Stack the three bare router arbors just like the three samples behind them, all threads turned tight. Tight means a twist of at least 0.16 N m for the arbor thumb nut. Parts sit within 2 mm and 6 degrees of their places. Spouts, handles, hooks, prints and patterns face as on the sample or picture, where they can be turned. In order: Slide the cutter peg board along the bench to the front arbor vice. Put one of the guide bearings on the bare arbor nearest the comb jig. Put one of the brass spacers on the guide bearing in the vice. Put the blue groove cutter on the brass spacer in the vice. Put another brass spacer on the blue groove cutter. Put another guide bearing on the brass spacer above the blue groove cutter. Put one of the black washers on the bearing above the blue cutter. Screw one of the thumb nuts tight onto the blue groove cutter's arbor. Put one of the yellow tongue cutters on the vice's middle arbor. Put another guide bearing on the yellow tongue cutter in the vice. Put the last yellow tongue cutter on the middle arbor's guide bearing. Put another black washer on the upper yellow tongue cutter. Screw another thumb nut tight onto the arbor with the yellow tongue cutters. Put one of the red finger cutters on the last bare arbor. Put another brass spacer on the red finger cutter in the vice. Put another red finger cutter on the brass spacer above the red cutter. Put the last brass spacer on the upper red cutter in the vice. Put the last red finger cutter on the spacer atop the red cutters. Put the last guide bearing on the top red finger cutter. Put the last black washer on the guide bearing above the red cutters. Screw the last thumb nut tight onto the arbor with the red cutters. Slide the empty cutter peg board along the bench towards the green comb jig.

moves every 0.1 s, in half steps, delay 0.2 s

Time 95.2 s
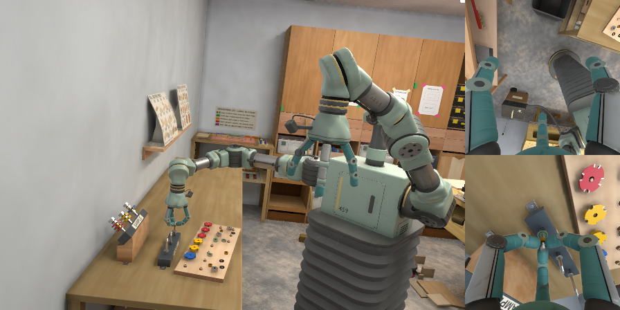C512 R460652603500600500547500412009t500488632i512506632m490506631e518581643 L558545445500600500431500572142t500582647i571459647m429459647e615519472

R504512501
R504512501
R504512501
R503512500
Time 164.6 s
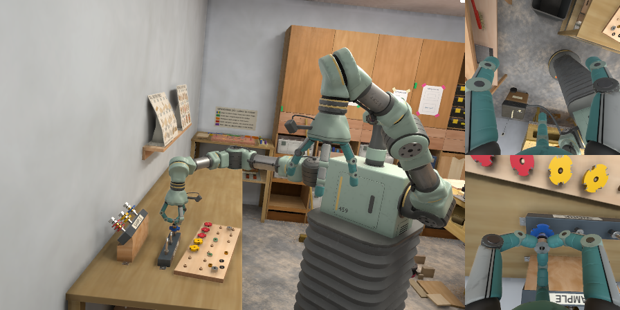C512 R460649603500600500436500423017t500483631i514508632m486508631e518583644 L558545445500600500431500572142t500582647i571459647m429459647e615519472

R504494501500532500500
R504494501499522501500m515487487
R504494501499520501500
R504494501499518501500
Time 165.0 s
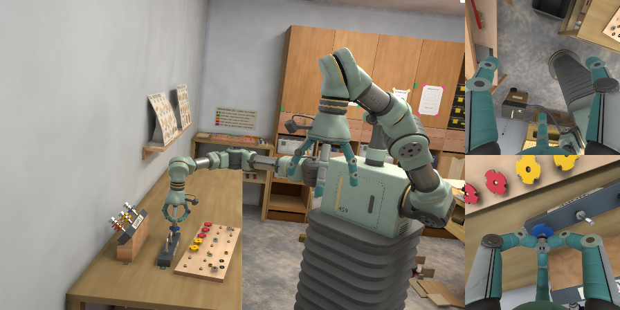C512 R460649603500600500415501448017t500483631i514508632m487508631e518583644 L558545445500600500431500572142t500582647i571459647m429459647e615519472

R504494501500518500500
R504494501500518500500i483489486
R504494501500518500500
R506494500500518500500
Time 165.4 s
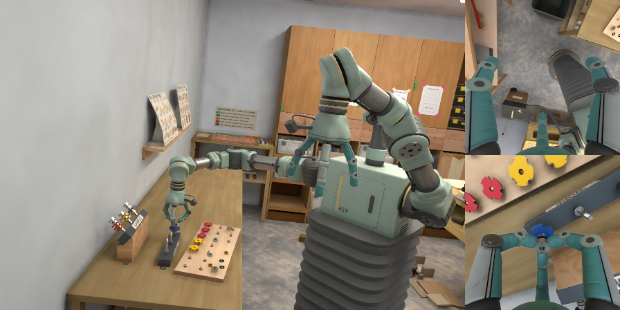C512 R460649603500600500410500456017t500483631i514508632m486508631e518583644 L558545445500600500431500572142t500582647i571459647m429459647e615519472

R506494500501518501500
R504494501501518501500
R504494501500518500500
R504494498500518500500e498522490
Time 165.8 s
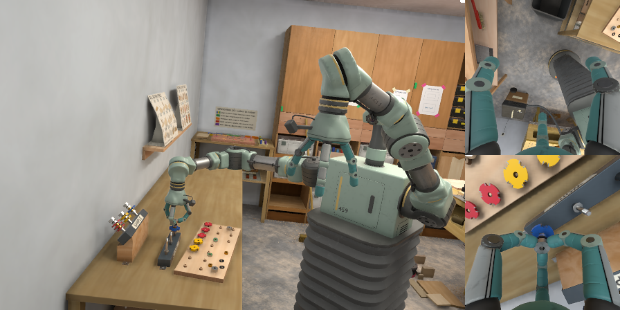C512 R460649603500600500406500466017t500483631i514508632m486508631e518583644 L558545445500600500431500572142t500582647i571459647m429459647e615519472

R504492496499518501500e498538490
R506494500499518501500e499548492
Rt500511492i486490489m514489488
R506494502500508500500t500510493i488491490m512490489
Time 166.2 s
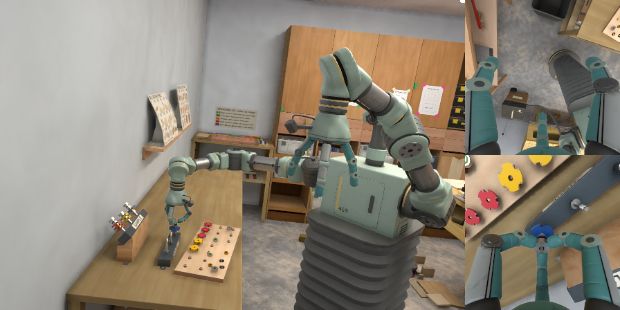C512 R460649603500600500403500476017t500483631i514508631m486507632e519587643 L558545445500600500431500572142t500582647i571459647m429459647e614520473

Rt500511493i486490489m514489488
Rt500513491i484489486m516488486
hold
hold
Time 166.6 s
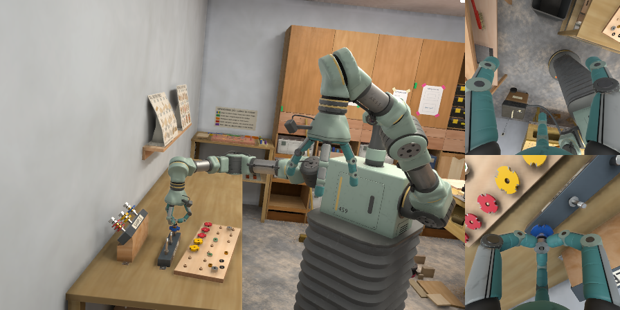C512 R460649603500600500402500479017t500483631i515507632m486507631e519589643 L558545445500600500431500572142t500582647i571459647m429459647e614520473

Rt500509494i488493491m511491491
Rt500503499i496498498m504497498
Rt500499500i500501500m499500500
Rt500498500i501501500m498501500
Rt500496499i502501499m497501499
Rt500496500i503501499m497501499
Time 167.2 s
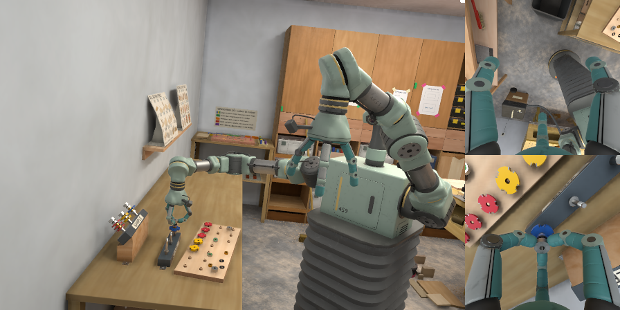C512 R460649603500600500402500480021t500481632i516509633m484509632e519589643 L558545445500600500431500572142t500582647i571459647m429459647e614520473

Rt500497500
Rt500499500
R503496500500490500500i502501500m498501500
R503498500500450500500t500499501i501502501m498501501
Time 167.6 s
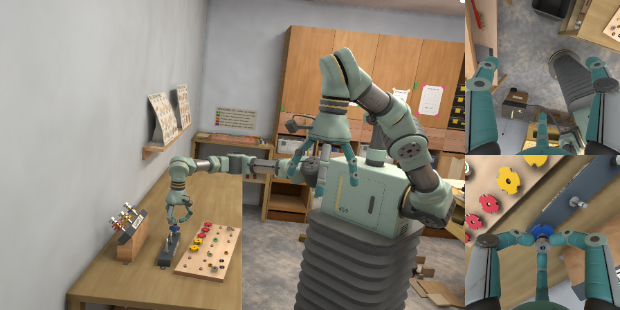C512 R460648603500600500402500479028t500477631i519510632m481510631e519589643 L558545445500600500431500572142t500582647i571459647m429459647e614520473

R503498500500404500500m499502501
R503498500500370500500
R504496501500354500500
R503496500500348500500
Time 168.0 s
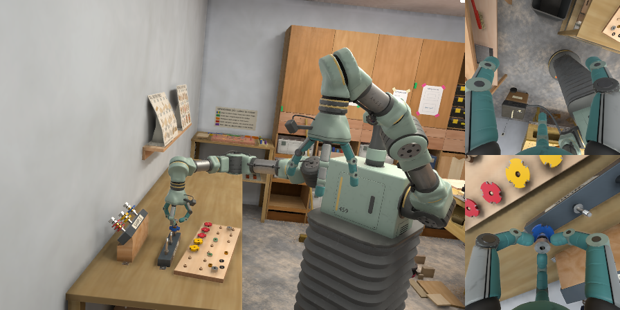C512 R460649603500600500417500445030t500477632i520511632m480511632e519589643 L558545445500600500431500572142t500582647i571459647m429459647e614520473

R506496500500346500500m499500500
R504496498500344500500
R504496498500344500500
R503496500500344500500
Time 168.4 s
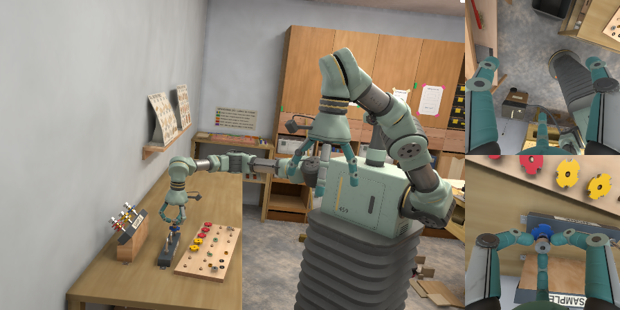C512 R460649603500600500493500400031t500476632i520511633m480512632e519587644 L558545445500600500431500572142t500582647i571459647m429459647e614520473

R503498500500346500500
R503496500500346500500
R504498501500346500500
R504496501500344500500
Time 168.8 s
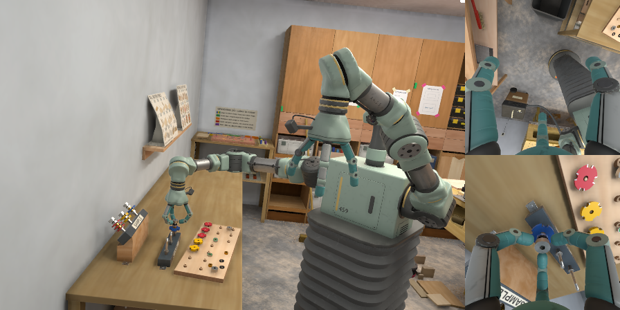C512 R460649603500600500561500421031t500476632i520511633m479512632e519586644 L558545445500600500431500572142t500582647i571459647m429459647e614520473

R504496501500344500500
R503496500500344500500
R503496500500346500500
R503496500500346500500
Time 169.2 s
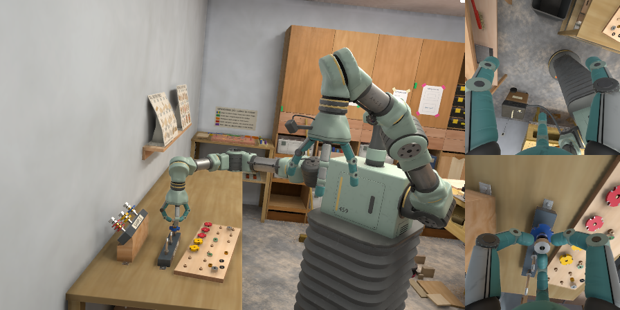C512 R460649603500600500600500502031t500476632i520511633m479512632e519585644 L558545445500600500431500572142t500582647i571459647m429459647e614520473

R504496501500346500500
R504496501500344500500
R504498501500344500500
R503496500500344500500
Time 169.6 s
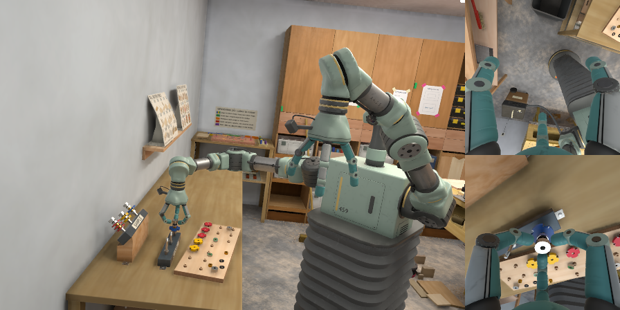C512 R460649603500600500566500575031t500476632i520511633m479512632e519585644 L558545445500600500431500572142t500582647i571459647m429459647e614520473

R503496500500346500500
R503496500500346500500
R503496500500346500500
R503496500500344500500
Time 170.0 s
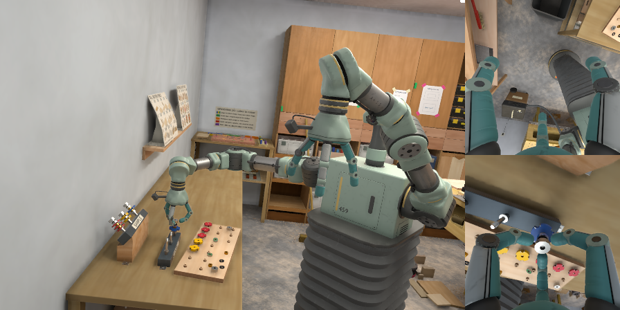C512 R460649603500600500500500600031t500476632i520511633m479512632e519584644 L558545445500600500431500572142t500582647i571459647m429459647e614520473

R503496500500344500500
R503496500500344500500
R503496500500354500500
R504498501500386500500
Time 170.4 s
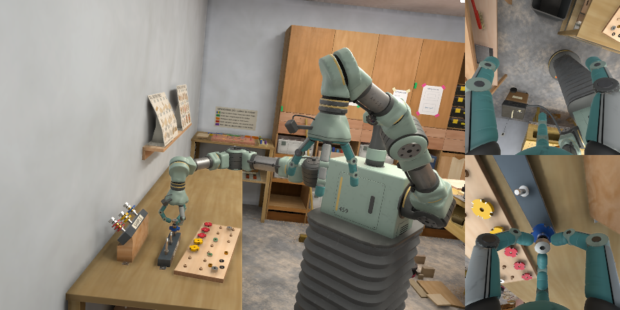C512 R460648603500600500427500568031t500476632i520511633m479512632e519583644 L558545445500600500431500572142t500582647i571459647m429459647e614520473

R503496500500422500500
R503496500500450500500
R503496500500464500500
R503498500500468500500
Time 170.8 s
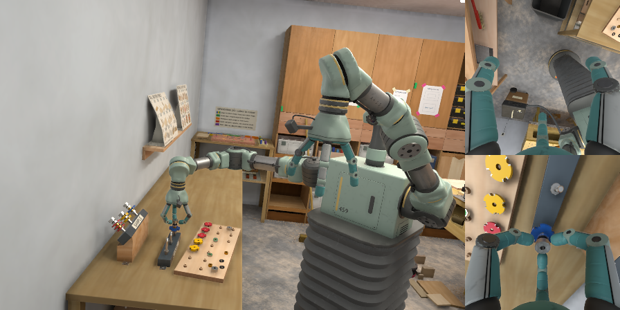C512 R460648603500600500402500522031t500476632i520511633m479512632e519583644 L558545445500600500431500572142t500582647i571459647m429459647e614520473

R503498500500470500500
R504498498500470500500e494494492
R504496498500470500500e493480493
R504496498500474500500e491470492
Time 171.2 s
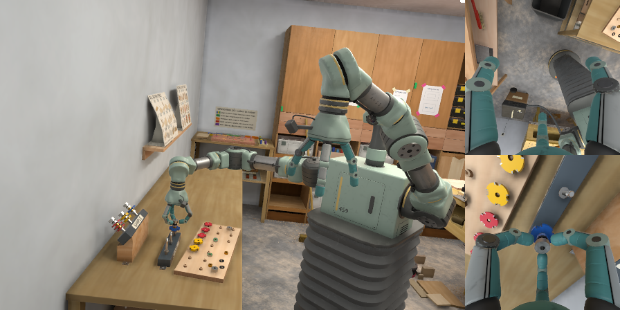C512 R460649603500600500400500505031t500476632i520511633m479512632e518583644 L558545445500600500431500572142t500582647i571459647m429459647e614520473

R504494501500480500500e491464492
R504496501500488500500 Le493506502
R503496503e494482492
Re494492492
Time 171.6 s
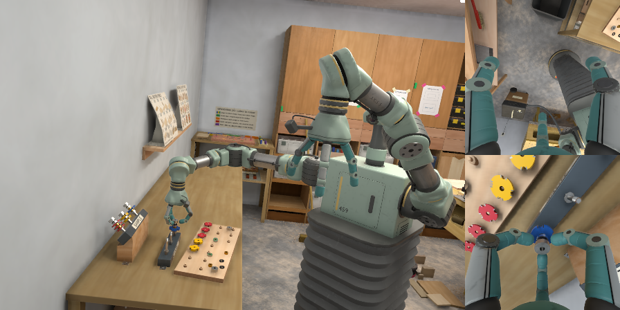C512 R460648603500600500400500492031t500476632i520511633m479512632e518578643 L558545445500600500431500572142t500582647i571459647m429459647e615519472

hold
hold
hold
Rt500503500i497498500m503499500
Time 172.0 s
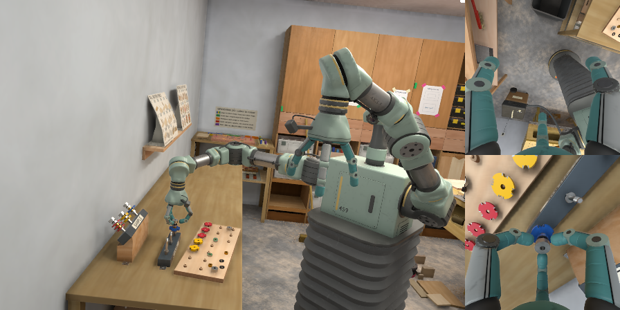C512 R460649603500600500400500492031t500476632i520511633m479512632e518577643 L558545445500600500431500572142t500582647i571459647m429459647e615519472

Rt500505500i496498500m504498500
Ri496498500
Rt500504500i496498500m504498500
Rt500503500i496497500m504498500
Rt500503500i500500499m504498500
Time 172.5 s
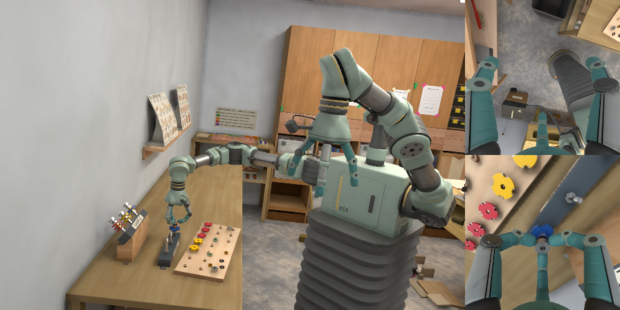C512 R460649603500600500400500492022t500482633i516509633m483510633e518577643 L558545445500600500431500572142t500582647i571459647m429459647e615519472

Rt500503497i493496495m506496496
Rt500508493i486492489m513492489
R503496500500504500500t500510493i484491488m515491488
R504494498500540500500t500508495i486492491m512493491
R506494500500586500500i488493491
R506494500501624501500i488493492
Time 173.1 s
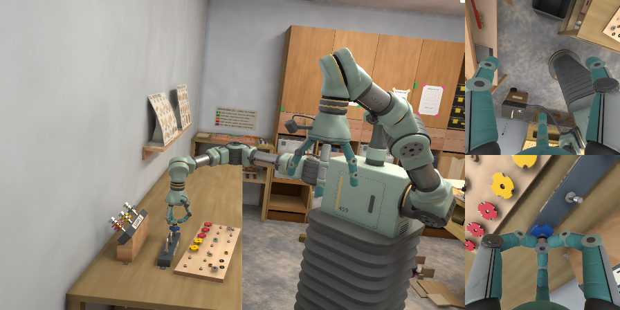C512 R460649603500600500400500493018t500483631i514508631m486509631e518577643 L558545445500600500431500572142t500582647i571459647m429459647e615519472

R506494500501642501500
R506494500501650501500t500510494i486491490m513491490
R504494498499652501500t500511493i484490488m514490489
R504494498499654501500t500512492i482489486m516489487
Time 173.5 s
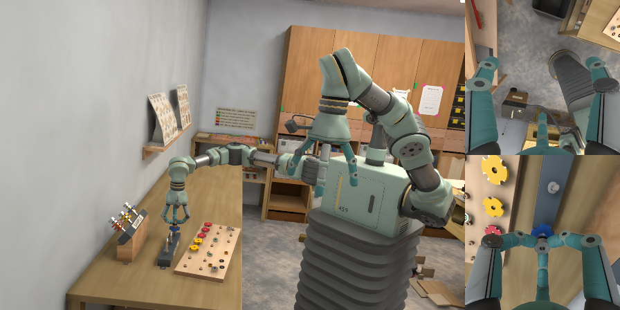C512 R460649603500600501414500552018t500483631i514508632m486509631e518578643 L558545445500600500431500572142t500582647i571459647m429459647e615519472

R504494498499654501500
R504494498500654500500e494500495
R504494498500654500500
R504492498500654500500
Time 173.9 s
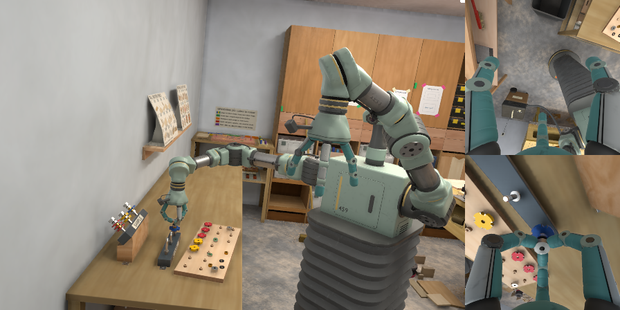C512 R460649603500600500489500599017t500483631i514508631m486509631e518579644 L558545445500600500431500572142t500582647i571459647m429459647e615519472

R504492498501654501500
R503492500501654501500
R503494500500654500500
R503494500500654500500
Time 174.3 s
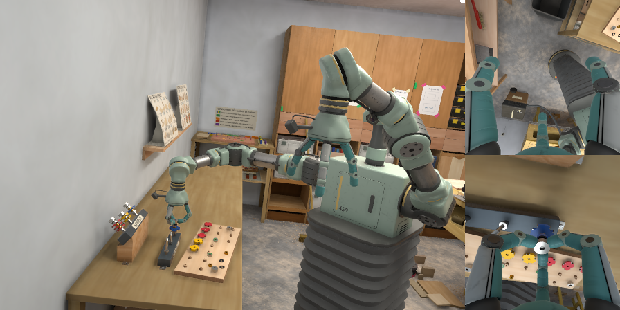C512 R460649603500600500565500576017t500483631i514508631m486508631e518579644 L558545445500600500431500572142t500582647i571459647m429459647e615519472

R503494500500654500500
R503492500500654500500
R503492500500654500500e493500493
R503492500500654500500e495498493
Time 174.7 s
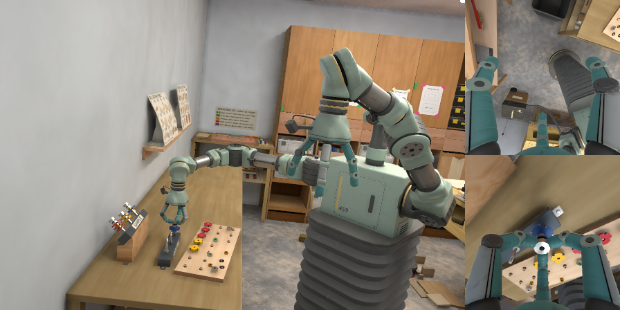C512 R460649603500600500600500504017t500483631i514508631m486508631e518580644 L558545445500600500431500572142t500582647i571459647m429459647e615519472

R503492500500654500500e494498492
R503492500501654501500
R503492500501654501500
R503492500500652500500
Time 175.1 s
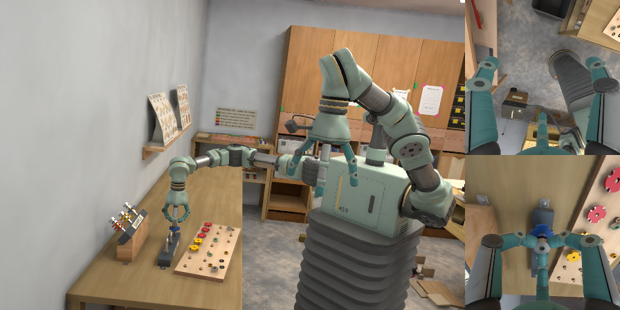C512 R460649603500600500578500437017t500483631i514508632m486509631e518579644 L558545445500600500431500572142t500582647i571459647m429459647e615519472

R503492500500652500500
R504492501500654500500
R504492501500654500500t500513491i484489486m515488487
R504492501499654501500
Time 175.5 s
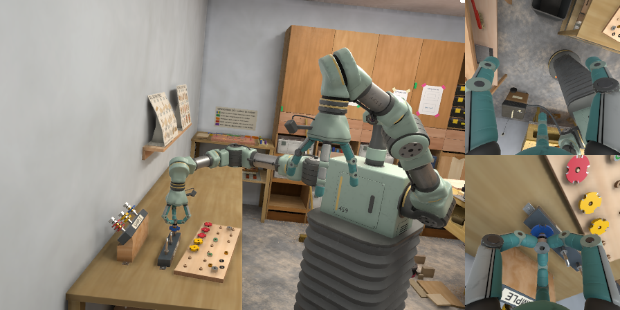C512 R460649603500600500508500400017t500483631i514508632m486508631e518580643 L558545445500600500431500572142t500582647i571459647m429459647e615519472

R504492501499650501500
R504492501500618500500
R504492501500578500500
R504492501500544500500
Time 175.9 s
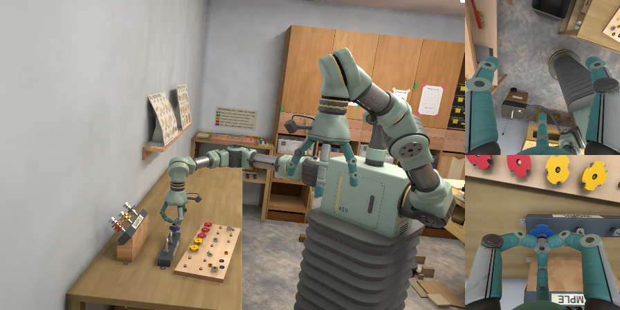C512 R460649603500600500433500426017t500483631i514508632m486508631e518581644 L558545445500600500431500572142t500582647i571459647m429459647e615519472

R504492501500526500500
R504492501500520500500t500512492i485489488m514489488
R504492501500518500500i485489487
R504492501501516501500t500513491i484489486m515489486
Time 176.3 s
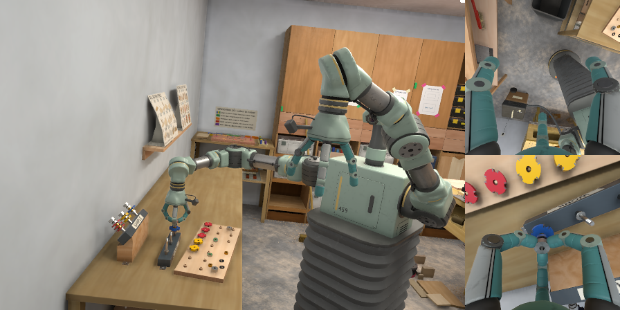C512 R460649603500600500416500446017t500483631i514508632m486508631e518581644 L558545445500600500431500572142t500582647i571459647m429459647e615519472

R506492500501516501500
R506492500501516501500
R506492500499516501500
R506492500499516501500
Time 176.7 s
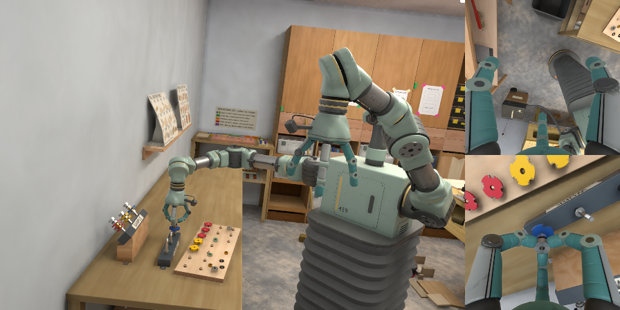C512 R460649603500600501411500454017t500483632i514508632m486508631e518581643 L558545445500600500431500572142t500582647i571459647m429459647e615519472

R504492501499516501500
R506492500500518500500
R506492500500518500500
R506492500500518500500
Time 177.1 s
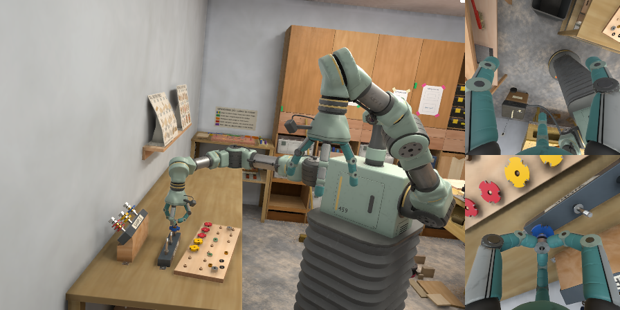C512 R460649603500600500407500463017t500483631i514508632m486508631e518581644 L558545445500600500431500572142t500582647i571459647m429459647e615519472

R505490497500516500500e498520490
R504490496500514500500e499540489
R504492498500516500500e501554490
R504492501e501544493
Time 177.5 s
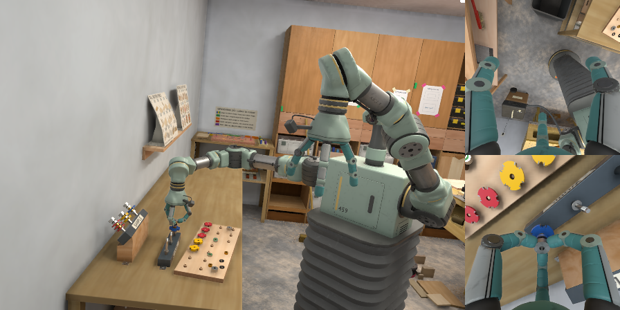C512 R460649603500600500404500472017t500483632i514508632m486508631e518583644 L558545445500600500431500572142t500582647i571459647m429459647e615519472

R506492502499510501500e500530494
Rt500512492i485489488m514489488
Rt500509494i490491492m510491492
hold
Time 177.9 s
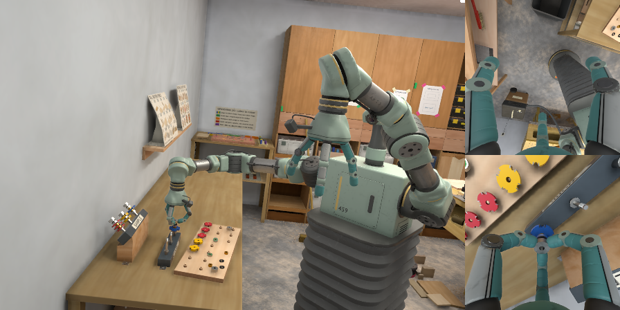C512 R460649603500600500403500477017t500483632i514508632m486508631e519588644 L558545445500600500431500572142t500582647i571459647m429459647e615519472

hold
Rt500509494i490492492m510492492
Rt500504498i495497497m504496497
Rt500499500i500501500m499500500
Rt500498500i501501500m499501500
Rt500497499i502501499m498501499
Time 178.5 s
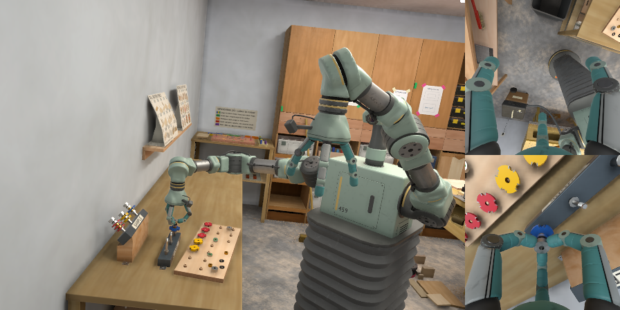C512 R460649603500600500402500478020t500482632i515508633m484508632e519588644 L558545445500600500431500572142t500582647i571459647m429459647e615519472

Rt500496499i503501499m497501499
Rt500497500i505502499m496502499
Rt500498501i505502500m497502500
R503498500500496500500t500499501i503502500m498502501
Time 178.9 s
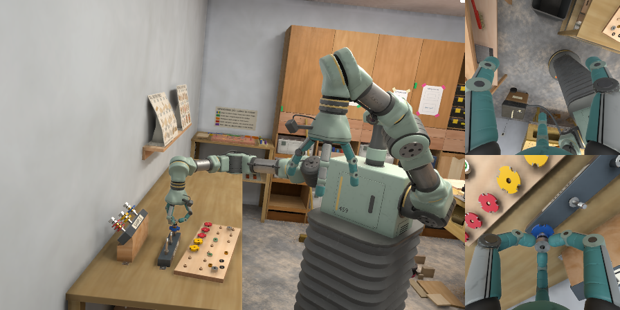C512 R460648603500600500402500478026t500478631i517510632m482510632e519588644 L558545445500600500431500572142t500582647i571459647m429459647e615519472

R503498500500462500500
R503498500500418500500
R504496498500378500500i499500500
R504496501501358501500
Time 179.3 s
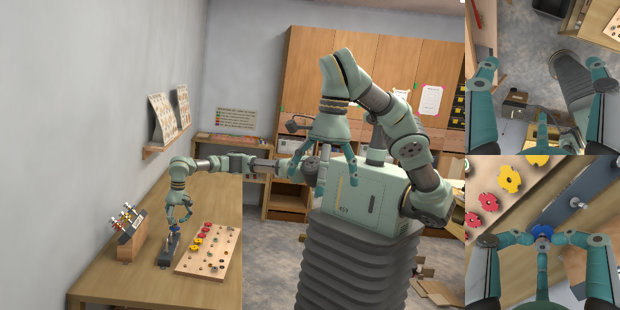C512 R460649603500600500405500470031t500477632i521512632m480512632e519588644 L558545445500600500431500572142t500582647i571459647m429459647e615519472

R504496501501350501500
R504496501500346500500
R503496500500344500500
R503496500500344500500
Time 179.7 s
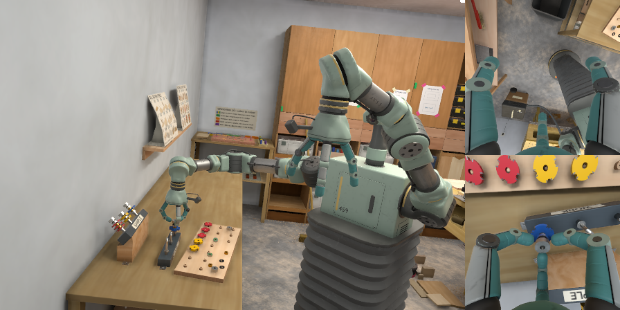C512 R460649603500600500450500414031t500477632i520512632m480512633e519587644 L558545445500600500431500572142t500582647i571459647m429459647e615519472

R503496500500346500500
R503498500500346500500
R503496500500346500500
R503496500500344500500
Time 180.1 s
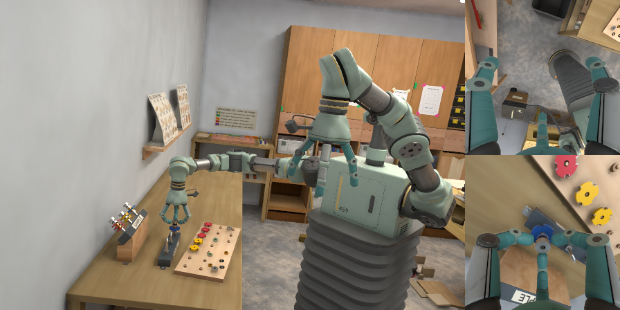C512 R460649603500600500530500404031t500477632i520512632m480512633e519586644 L558545445500600500431500572142t500582647i571459647m429459647e615519472

R504496501500344500500
R504496501500344500500
R504498501500346500500
R504496498500346500500
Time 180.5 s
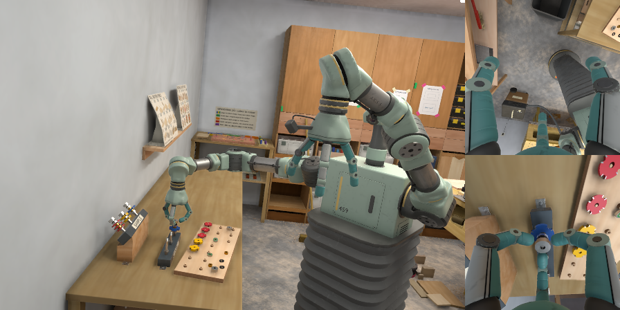C512 R460649603500600500594500467031t500477632i520512632m480512633e519585644 L558545445500600500431500572142t500582647i571459647m429459647e615519472

R504496498500346500500
R503496500500344500500
R503496500500344500500
R504496501500344500500
